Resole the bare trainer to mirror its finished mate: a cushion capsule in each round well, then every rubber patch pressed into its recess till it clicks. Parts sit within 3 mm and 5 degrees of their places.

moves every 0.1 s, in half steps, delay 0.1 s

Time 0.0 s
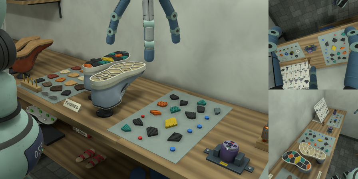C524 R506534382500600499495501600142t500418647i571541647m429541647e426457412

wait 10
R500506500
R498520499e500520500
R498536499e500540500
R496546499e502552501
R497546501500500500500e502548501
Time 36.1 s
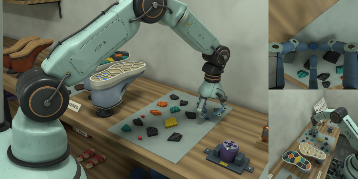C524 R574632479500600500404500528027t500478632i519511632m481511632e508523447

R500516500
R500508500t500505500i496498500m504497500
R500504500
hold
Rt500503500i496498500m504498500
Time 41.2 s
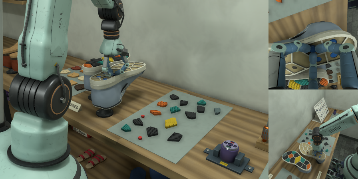C524 R480596497500600500400500494012t500484632i512507632m488506632e456484428

Rt500496500i504502500m496502500
Rt500497500m496502500
Ri502501500
Rm498501500
hold
R500494500
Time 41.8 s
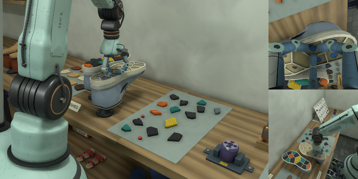C524 R480596497500600500400500494021t500481632i516509632m484509632e456484428

R500486500m499501500
R504480498500504500500i501501500
R514478493500510500500
R537482481500520500500
R560490468500530500500
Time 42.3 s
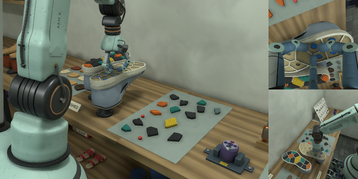C524 R482591496500600500400500499023t500481632i517510632m483510632e455484426

R576506459500534500500
R584524458498534499500
R580546460498534499500
R571566466498534499500
R552582477498534499500
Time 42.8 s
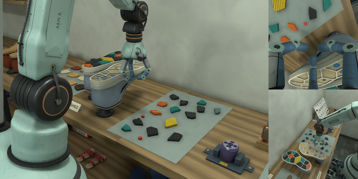C524 R505600484499600500406499533023t500481632i517510632m483510632e461486429

R536594486499534497500
R521600495499532497500
R510598500500526500500
R503586502500518500500
R499564502501512498500
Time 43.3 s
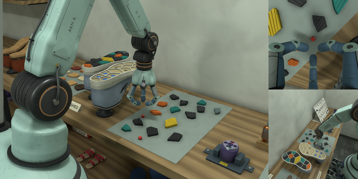C524 R510623482499600500417499556023t500481632i517510632m483510632e472492440

R497544501
R500528500
R500514500
hold
hold
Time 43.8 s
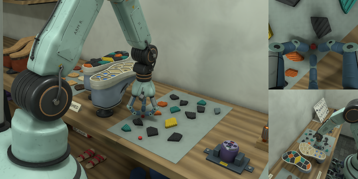C524 R510632483500600500419500559023t500481632i517510632m483510632e477497446

hold
R500508500
R500516500
R500514500
R500510500
